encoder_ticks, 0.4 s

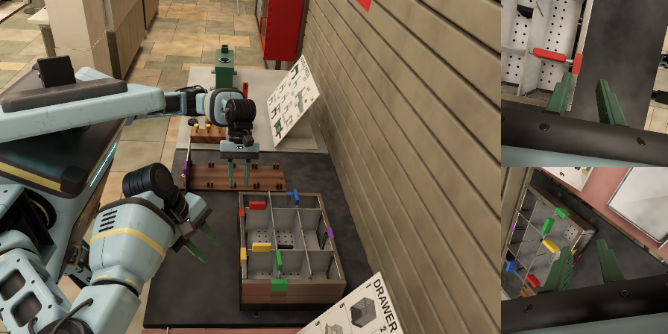R joints 120 48 -76 136 -104 96 126, 427 -167 292, 53 5 -84, -53 -76 -38, 33. L joints 90 48 -55 112 -87 87 -24, 468 161 212, 6 -45 -89, -99 -11 -1, 33. Torso joints 447. Base. Camera 505 -709 938, -1 79 -61, 100 6 7
3416,2592,1186,3598,870,3137,3482,33,3067,2596,1420,3327,1062,3033,1781,33,447,0,0,2048

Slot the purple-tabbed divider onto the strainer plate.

3416,2592,1185,3598,869,3137,3482,33,3003,2811,1470,3464,1156,2997,1714,33,447,0,0,2048
